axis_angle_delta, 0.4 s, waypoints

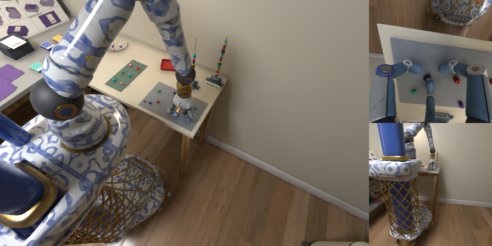R 389 -197 790, 0 -1 -100, 38 92 -1, 36, tips 0 -26 133, 23 12 133, -22 13 133. Base. Camera -58 -402 1479, 50 21 -84, 47 -88 6

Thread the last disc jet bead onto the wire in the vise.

position: -0.7 -0.7 0.1; gripper: 3.5; thumb: 0.0 0.1 0.0; index: -0.1 0.0 0.0; middle: 0.0 0.0 0.0
base: 0.0 0.0 0.0
